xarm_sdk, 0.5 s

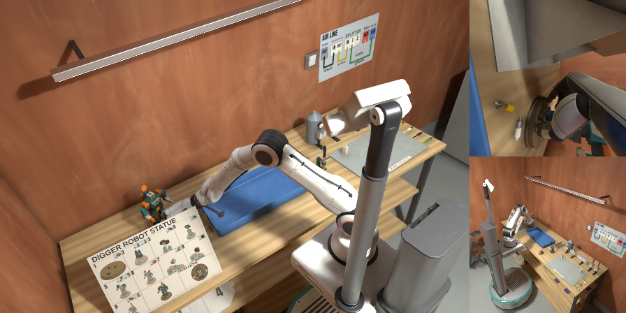R 690 447 44, 68 26 -68, -34 94 1, 39, tips 22 24 177, 21 108 178, 9 62 105, -14 57 94, -31 56 84. Base. Camera -346 647 1251, 66 -37 -65, -57 -81 -12
arm.set_servo_cartesian([689.6, 446.9, 43.8, 178.9, 46.9, -161.0])
arm.set_gripper_position(244)
arm.move_thumb(22.1, 24.2, 177.0)
arm.move_index(21.4, 107.6, 178.2)
arm.move_middle(9.0, 61.7, 105.2)
arm.move_ring(-14.0, 57.3, 93.6)
arm.move_little(-30.6, 55.7, 84.0)
base.move(0.0, 0.0, 0.0)

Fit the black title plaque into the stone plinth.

arm.set_servo_cartesian([688.4, 435.0, 69.8, 178.8, 46.9, -161.1])
arm.set_gripper_position(237)
arm.move_thumb(22.0, 25.3, 177.1)
arm.move_index(20.9, 107.3, 178.1)
arm.move_middle(8.7, 62.0, 105.1)
arm.move_ring(-14.1, 57.5, 93.1)
arm.move_little(-30.4, 55.4, 84.6)
base.move(0.0, 0.1, 0.0)
